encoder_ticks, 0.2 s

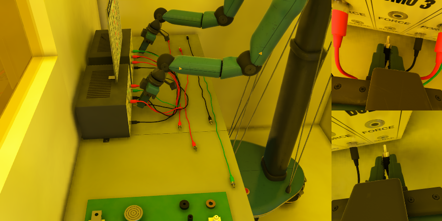R joints 18 15 78 10 -64 -20, 618 -353 58, 50 0 -87, 0 -100 0, 12. L joints -11 13 80 -6 -64 13, 621 129 58, 50 0 -87, 0 -100 0, 12. Torso joints 802. Base. Camera 561 1235 895, -3 -78 -62, -100 6 -2
2250,2218,2931,2157,1317,1822,12,1919,2197,2960,1977,1323,2193,12,802,0,0,2048

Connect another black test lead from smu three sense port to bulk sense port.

2249,2223,2925,2157,1319,1823,6,1919,2200,2955,1977,1324,2193,6,802,0,0,2048
